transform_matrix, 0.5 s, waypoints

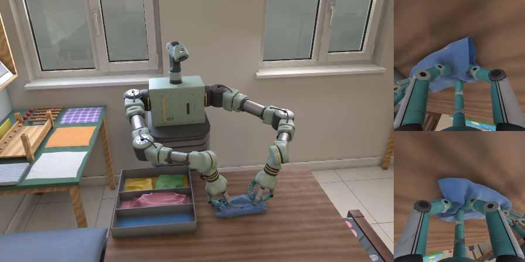R 549 151 32, 0 34 -94, 0 94 34, 7, tips 0 -15 142, 8 5 140, -8 5 140. L 552 292 34, 0 -33 -95, 0 95 -33, 29, tips 0 22 146, 19 -14 146, -19 -12 146. Base. Camera 1640 -95 973, -88 11 -47, 13 99 -2
right matrix: -1.000 0.000 0.003 0.549 0.001 0.940 0.342 0.151 -0.003 0.342 -0.940 0.032; gripper: 0.007; thumb: 0.000 -0.015 0.142; index: 0.008 0.005 0.140; middle: -0.008 0.005 0.140
left matrix: -1.000 -0.001 0.000 0.552 -0.001 0.945 -0.326 0.292 0.000 -0.326 -0.945 0.034; gripper: 0.029; thumb: 0.000 0.022 0.146; index: 0.019 -0.014 0.146; middle: -0.019 -0.012 0.146
base: 0.000 0.000 0.000

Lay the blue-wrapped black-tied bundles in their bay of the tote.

right matrix: -1.000 0.000 0.003 0.549 0.001 0.974 0.225 0.152 -0.003 0.225 -0.974 0.033; gripper: 0.000; thumb: 0.000 -0.006 0.140; index: -0.001 0.000 0.137; middle: 0.000 0.000 0.137
left matrix: -1.000 -0.001 -0.003 0.552 -0.001 0.977 -0.213 0.292 0.003 -0.213 -0.977 0.034; gripper: 0.000; thumb: 0.000 0.010 0.142; index: 0.007 -0.004 0.141; middle: -0.006 -0.004 0.141
